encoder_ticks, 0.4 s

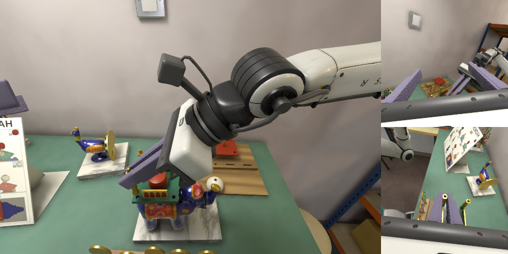R joints 122 44 -101 130 -78 38 17, 367 35 226, 23 70 -67, 95 -30 0, 11. L joints 36 34 21 139 -84 81 26, 379 143 380, 51 -86 -7, -78 -49 38, 128. Torso joints 215. Base. Camera 156 -22 462, 80 -21 -56, -25 -97 0
3435,2547,896,3529,1160,2479,2242,11,2456,2433,2285,3625,1093,2972,2341,128,215,0,0,2048

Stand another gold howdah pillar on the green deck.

3431,2549,890,3534,1147,2474,2247,0,2456,2433,2285,3625,1093,2972,2341,128,215,0,0,2048
